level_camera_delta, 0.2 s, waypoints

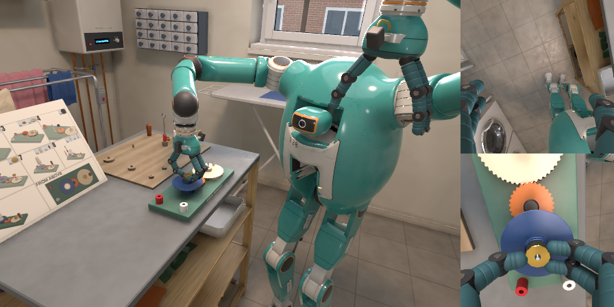R -110 465 801, 1 100 -1, 87 -1 -50, 19, tips 0 -19 129, 12 18 131, -12 16 131. L 249 135 482, 0 100 0, -65 0 76, 126, tips 0 75 145, 12 -74 147, -12 -74 147. Base. Camera 540, 2 42 91, 100 -5 0

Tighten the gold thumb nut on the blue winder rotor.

R503500503501602499485t500514492i500486492m500487492 L500500500500500500500 B499500500
